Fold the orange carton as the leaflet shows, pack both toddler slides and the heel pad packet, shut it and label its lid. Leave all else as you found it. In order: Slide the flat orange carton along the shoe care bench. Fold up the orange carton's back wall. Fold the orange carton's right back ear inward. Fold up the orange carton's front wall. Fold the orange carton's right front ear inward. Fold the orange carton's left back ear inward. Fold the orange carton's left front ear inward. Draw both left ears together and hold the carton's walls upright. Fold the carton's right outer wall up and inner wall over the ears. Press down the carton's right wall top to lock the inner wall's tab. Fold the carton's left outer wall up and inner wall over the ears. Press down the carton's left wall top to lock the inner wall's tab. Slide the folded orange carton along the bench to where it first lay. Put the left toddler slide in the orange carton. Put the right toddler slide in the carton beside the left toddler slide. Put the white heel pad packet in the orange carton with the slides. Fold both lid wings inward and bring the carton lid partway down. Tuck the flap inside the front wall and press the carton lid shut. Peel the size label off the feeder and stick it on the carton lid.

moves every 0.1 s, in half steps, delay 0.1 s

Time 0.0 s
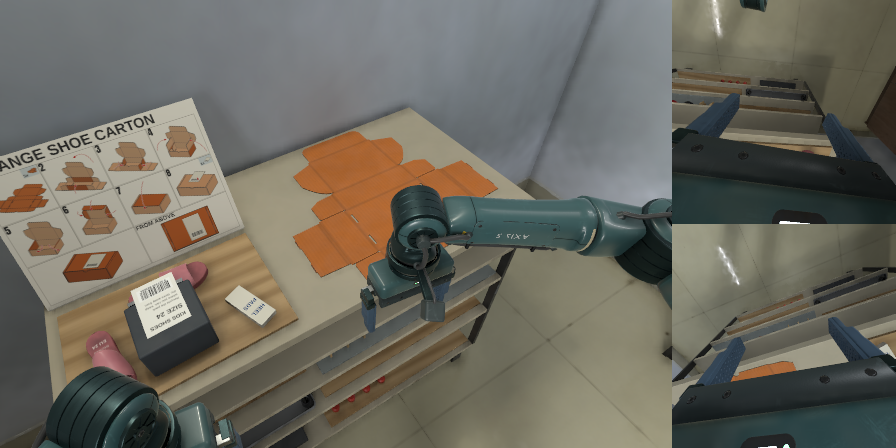C547 R521645334500600501408500462110e595600330 L452639276501600500408500461110e427596205

hold
R500496500 L500496500
R500484500e500484500 L500484500e500484500
R500468500e500466500 L500468500e500466500
R500454500e500456500 L500456500e500456500
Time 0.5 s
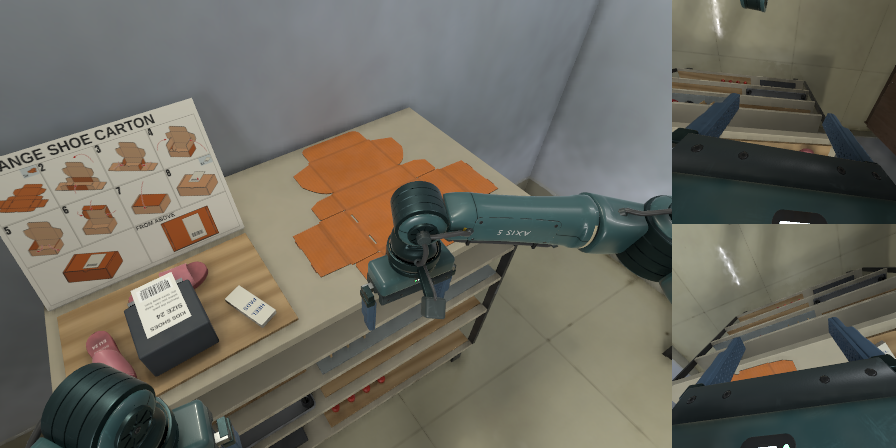C547 R521642334500600501408500462110e595598329 L452636276501600500408500461110e427595205

R500446500e499452498 L500448500e501454502
R500452500e500456500 L500452500e501458502
R499460498e500460500 L500458500e500460500
R500464500e500462500 L500462500e500460500
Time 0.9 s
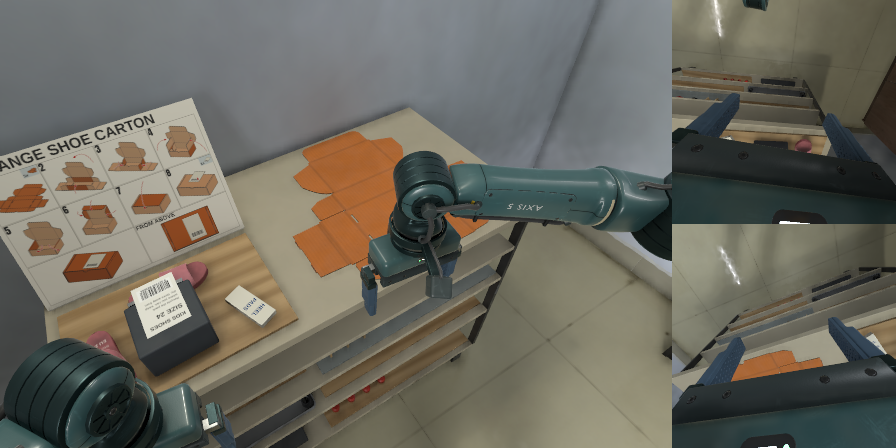C547 R521631334500600501408500462110e595588329 L452625276500600500408500461110e428585206

R500462500e500462500 L500462500e500462500
R500462500e500462500 L500462500e500462500
R500462500e500462500 L500464500e500462500
R500468500e500464500 L500468500e500462500
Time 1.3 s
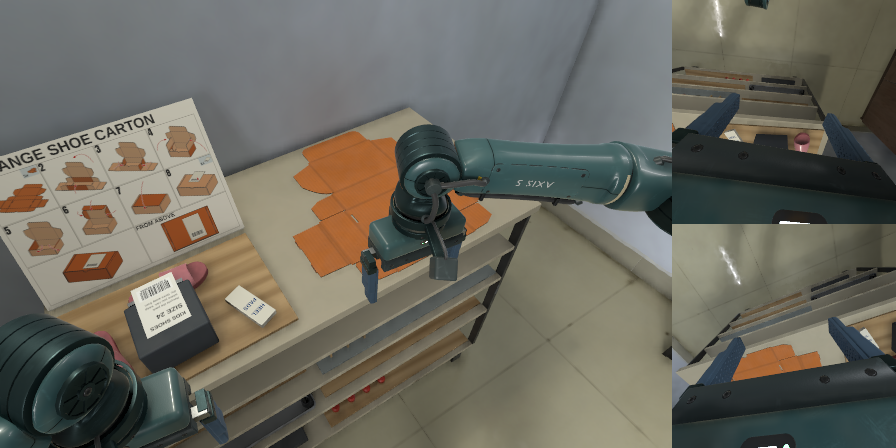C547 R521622334500600501408500462110e595577329 L452616276501600500408500461110e428574206

R500480500e501474502 L500480500e499472498
R500494500 L500494500
hold
L500500500
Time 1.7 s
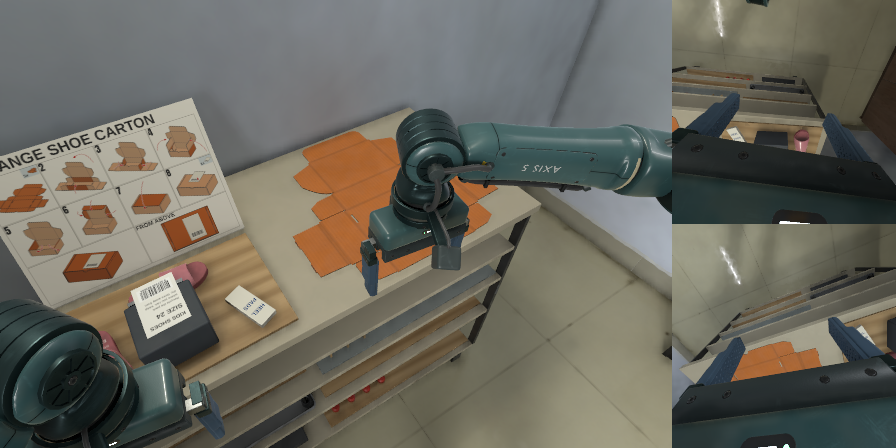C547 R521620334500600501408500462110e595574330 L452613276501600500408500461110e427570205

hold
hold
B501499500
B502497501
B505493502
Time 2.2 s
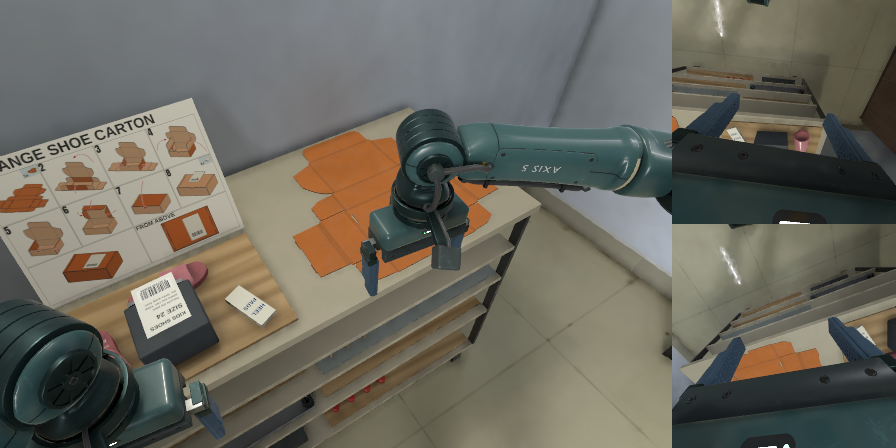C547 R521619334500600501408500462110e595574330 L452613276501600500408500461110e427570206

B508488503
B511483504
B514480506
B516476507
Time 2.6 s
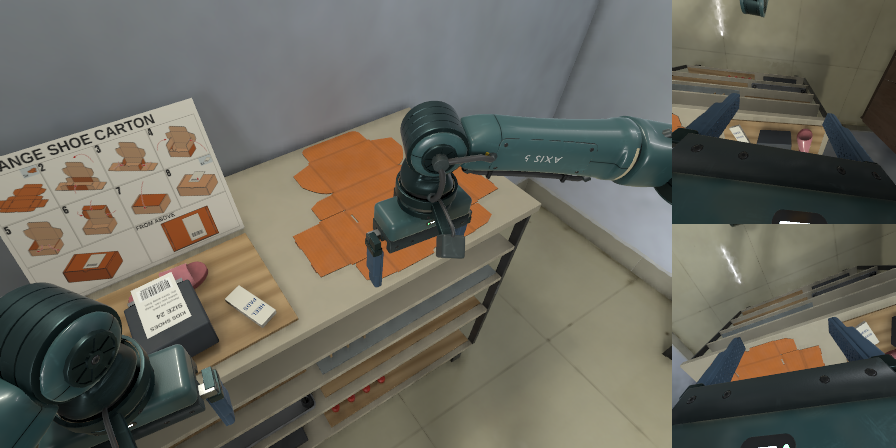C547 R523619339500600501408500461110e598574335 L454613280501600500408500460110e431570209

B518474507
B520471508
B522468509
B523466509
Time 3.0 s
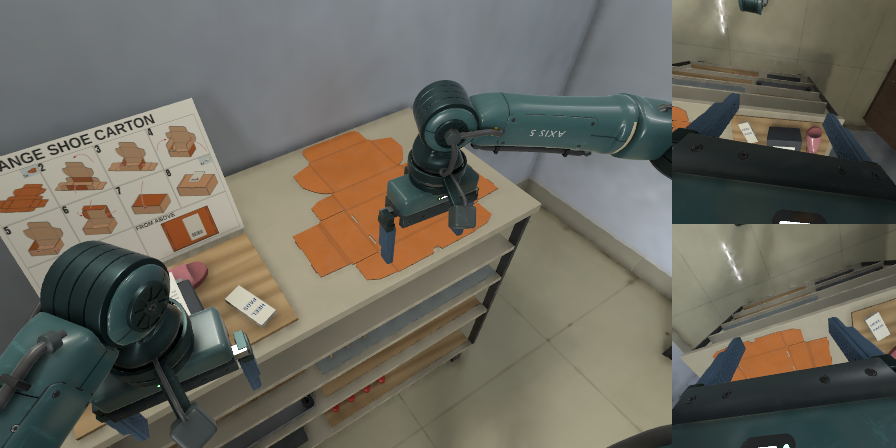C547 R529619351500600501409500458110e604574352 L461613291501600500409500458110e441570221

B524465509
B525464510
B526464510
B526464510
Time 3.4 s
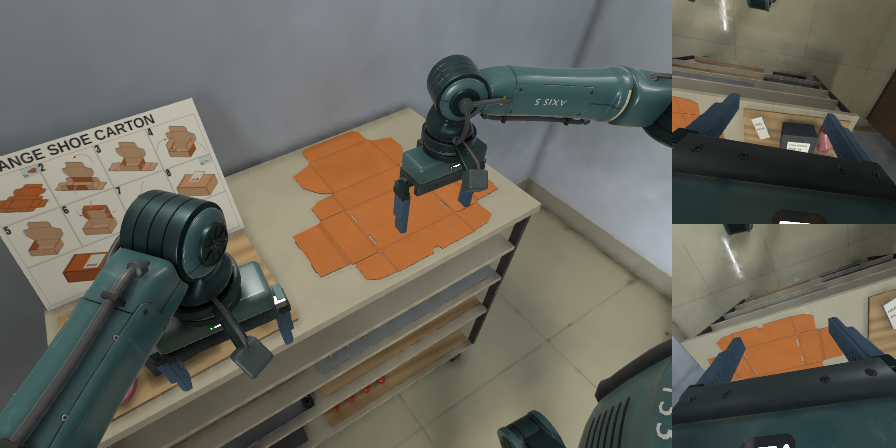C547 R534619365500600501410500456110e609574365 L469613303501600500410500455110e449570231

B525464510
B524464510
B523465510
B522467509
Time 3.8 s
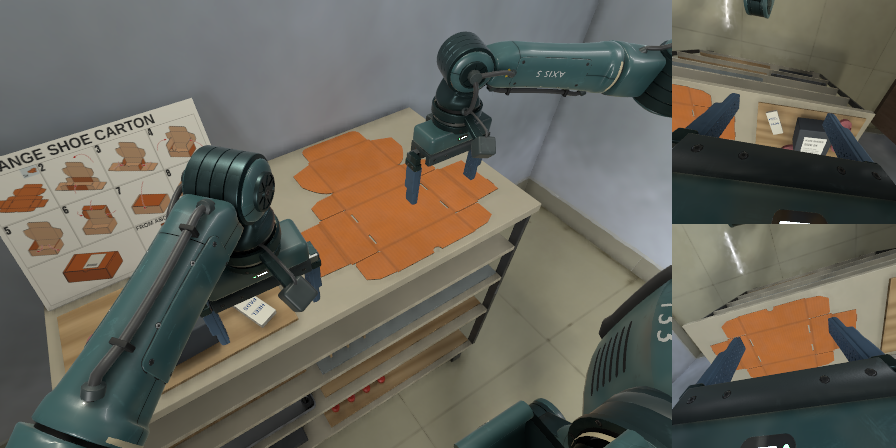C547 R540619381500600501412500453110e615574383 L476613316501600500412500453110e459570244

B521470508
B520473508
B517475507
B514479506
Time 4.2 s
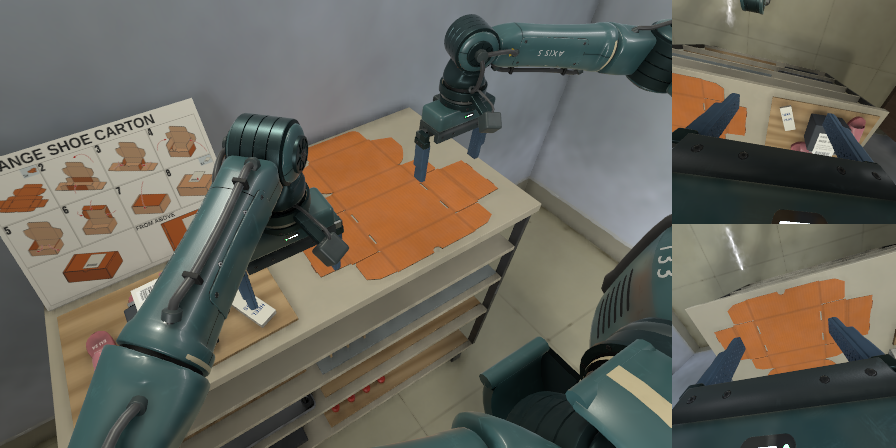C547 R545619396499600500413500451110e620574401 L483613329501600500413500450110e469570257

B512482505
B510486504
B507490502
B504495501
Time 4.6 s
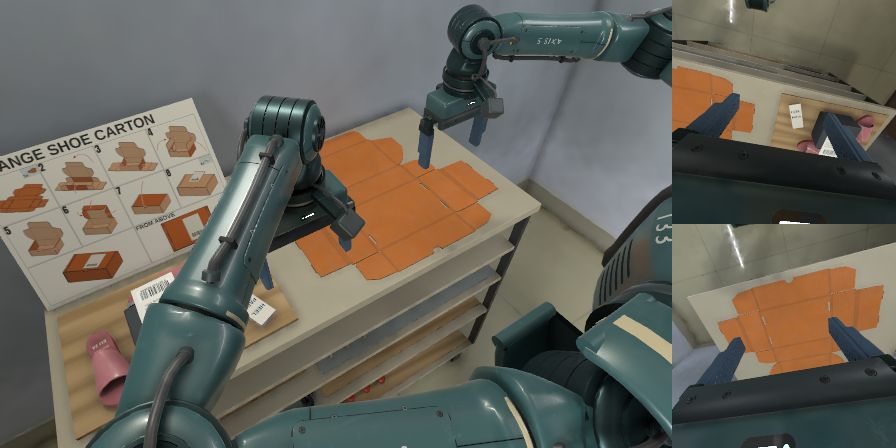C547 R547619402499600500414500450110e622574408 L486613335501600500414500449110e472570262

hold
hold
hold
hold
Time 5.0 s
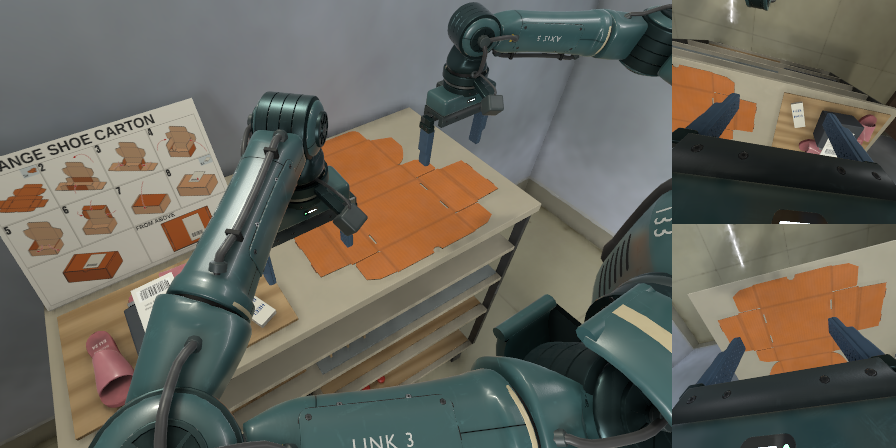C547 R548619403499600501414500449110e622574409 L487613336501600500414500449110e472570263

hold
R498500499
R495502495497504503500
R487506489491508506500
R480508481486510510500e502508501
